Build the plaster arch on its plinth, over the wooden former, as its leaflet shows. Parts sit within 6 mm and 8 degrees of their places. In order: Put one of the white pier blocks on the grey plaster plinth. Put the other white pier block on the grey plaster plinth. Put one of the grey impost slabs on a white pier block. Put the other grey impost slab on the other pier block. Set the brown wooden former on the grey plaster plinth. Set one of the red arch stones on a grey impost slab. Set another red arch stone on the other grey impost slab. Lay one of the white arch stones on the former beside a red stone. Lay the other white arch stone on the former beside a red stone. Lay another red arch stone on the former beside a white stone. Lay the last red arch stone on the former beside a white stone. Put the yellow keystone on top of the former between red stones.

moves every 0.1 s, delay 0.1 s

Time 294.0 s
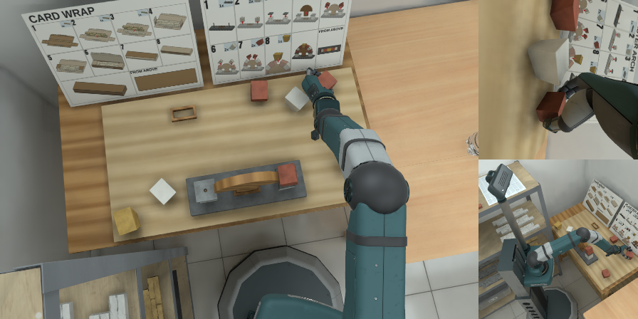C577 R565762369553570548433500574047t515514625i521576625m504576626e558652272

Rt501520496i499489498m500495498
R500497499500499499500t501522496i499488498m500494498
R498482498500498498500t501522496i499485497m500491498
R494465494499496496500i500485497
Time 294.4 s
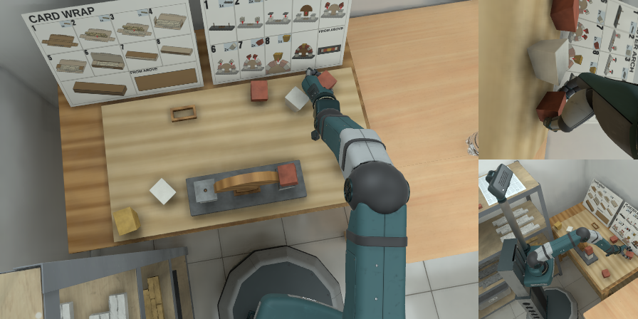C577 R565761369553569549432501573045t515517624i521576625m504577625e558652272

R482457483497492493500
R470458471496488490500
R463463464495485489500
R460470461494483488500
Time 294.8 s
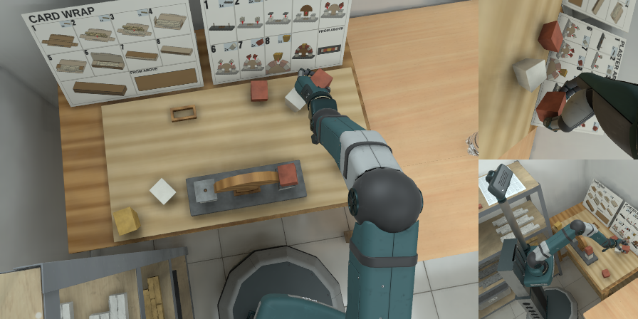C577 R554742358554564555422514561044t516516624i521576625m504576625e553630263

R459476460493482487500
R459479459492480486500
R459481459490479485500
R460482461488478485500
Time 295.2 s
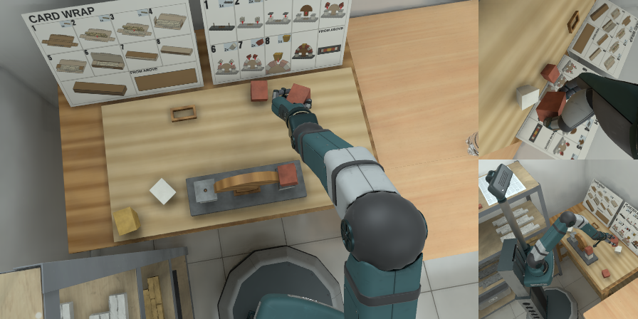C577 R539734343550560562414533538044t516516624i521576625m504576625e547619255

R461483462486478486500
R461484463484478486500
R462484465482477485500
R463484466481477485500
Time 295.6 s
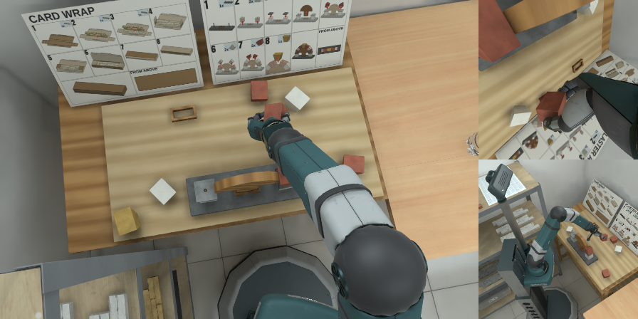C577 R523727328543563565417555500044t516517624i521576625m504576625e541609243

R464484467479477486500
R465485468478477486500
R465486470477477486500
R466488470476477486500
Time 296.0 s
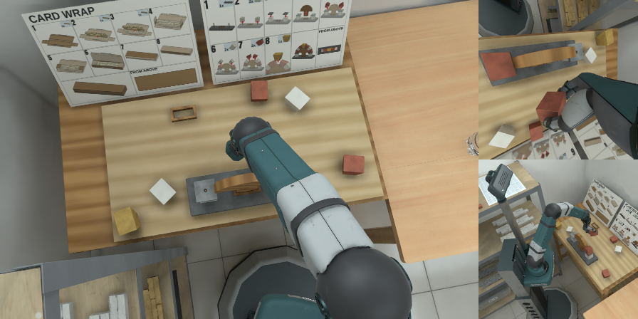C577 R508720314536574557437564456044t515517624i521576625m504576625e535606237

R466489470476477486500
R466491470476477486500
R466493470475478486500
R466496470475478486500
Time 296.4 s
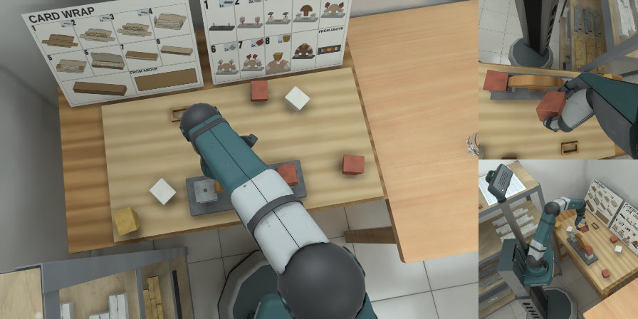C577 R492716298535585539475549416044t515517624i521576625m504576625e521614240

R466502469476479486500
R468510469476480486500
R475524475476483487500
R484537483478487488500
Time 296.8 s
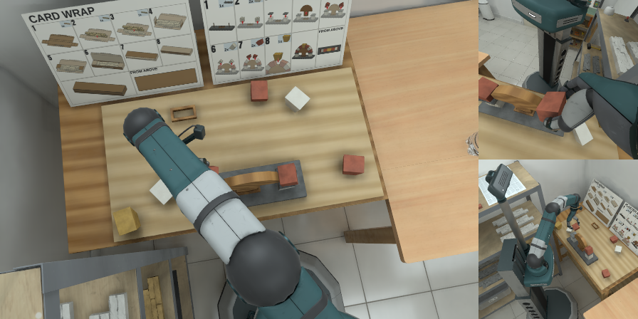C577 R480718286542588523506522403044t515517624i521576625m504576625e509626243

R494539492484492491500
R501532498490496495500
R503518500495499498500
hold
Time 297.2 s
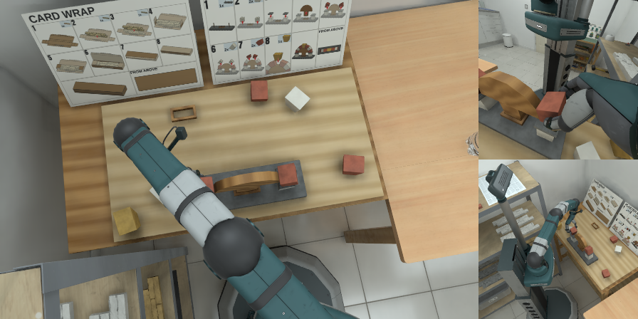C577 R478733283550586509517500401045t515516624i521576625m504576625e500649248

hold
hold
R501504500
R503509501
R503510501
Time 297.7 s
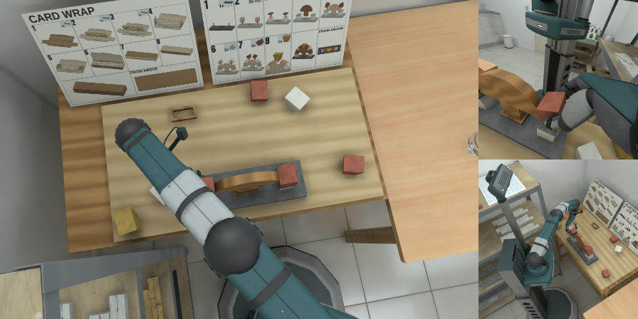C577 R478734283550586508517500401045t515516624i521576625m504576625e499651249

R502507501
R501504501500500500500
R501503500
hold
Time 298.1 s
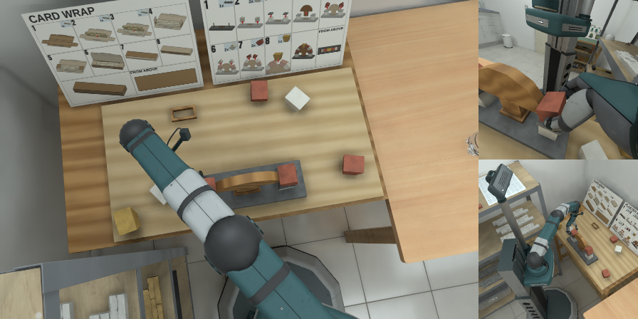C577 R479737283550586508516499401045t515516624i521576625m504576625e500654250

hold
R501500500
hold
Rt501516497i499489498m500494499
Rt500506500i500496500m500498500
Rt500499500i500501500m500501500
Rt500497500i500503500m500503500
Rt500495500i500505500m500505500
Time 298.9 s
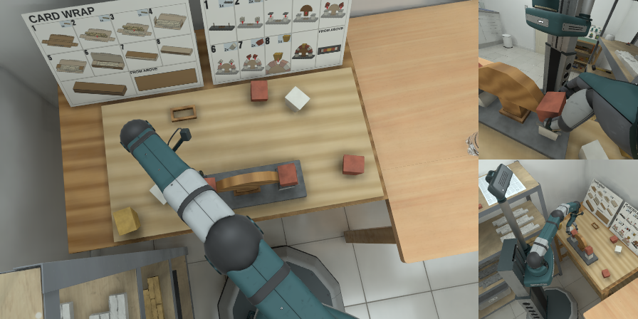C577 R479738283550586508516499401047t515515624i521577625m504577625e500654250

Rt500493500i500508500m500508500
Rt500495500i500506500m500505500
Rt500498500i500503500
hold
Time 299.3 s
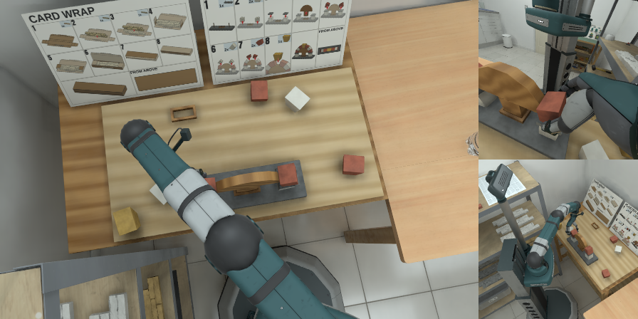C577 R479738283550586508516499401061t515509624i521584625m504584625e500654250

hold
R499483500t500497500i500504500m500504500
R499466502501501499500
R507458512504507499500i500503500
R517462522509514498500
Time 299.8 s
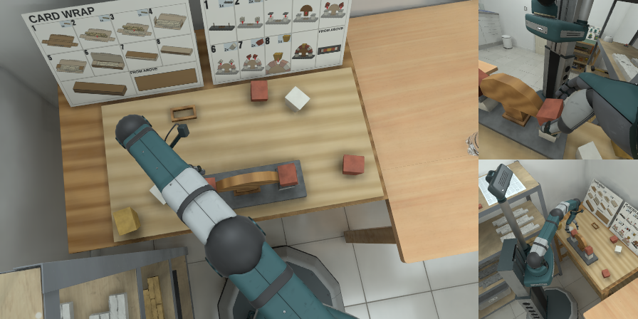C577 R480726285551585508513502401066t515506624i521588625m504588625e502647249

R523475527515521497500
R524488526520526495500
R522496524522529495500
R521500524522530495500
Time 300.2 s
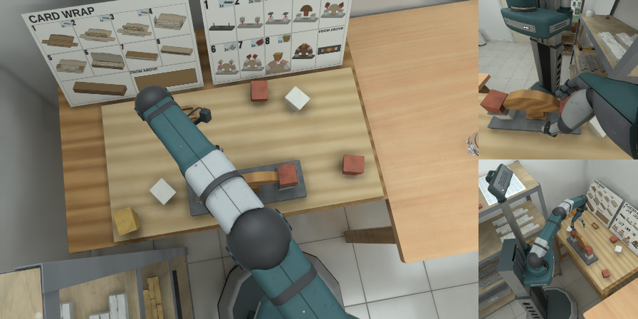C577 R490719297560579510478529407067t515506624i521588625m504588625e511638252

R520502523521531496500
R519503522521532497500
R519504521520533497500
R519504521519533498500
